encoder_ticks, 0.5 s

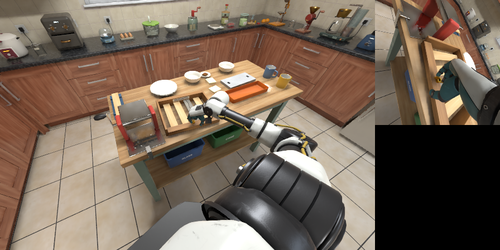R joints -6 60 104 63 -53 -20, 435 -458 65, 7 -13 -99, 88 47 0, 26, tips 15 19 124, 15 75 125, 6 43 75, -10 40 66, -22 39 60. Torso joints 454. Base. Head -41 48. Camera 50 -58 656, 51 -44 -74, -66 -75 0
1979,2726,3229,2761,1440,1820,26,15,19,124,15,75,125,6,43,75,-10,40,66,-22,39,60,454,0,0,2048,1580,2589

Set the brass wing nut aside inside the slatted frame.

2001,2660,3245,2645,1421,1791,4,16,36,122,16,58,123,6,43,72,-10,40,64,-21,39,58,454,0,0,2048,1581,2590
